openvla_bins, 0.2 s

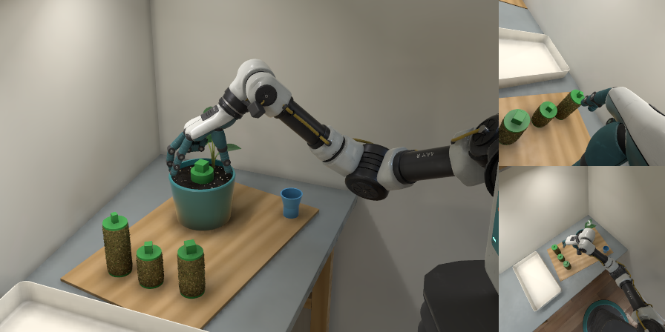R -103 5 1515, -9 90 43, -97 1 -23, 96, tips 15 -12 123, 24 105 124, 6 106 125, -10 40 66, -22 39 60. Base. Camera 1002, 0 -87 -49

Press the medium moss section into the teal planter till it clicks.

120 156 123 127 130 122 255 128 128 128 128 128 128 128 128 128 128 128 128 128 128 128 128 128 128
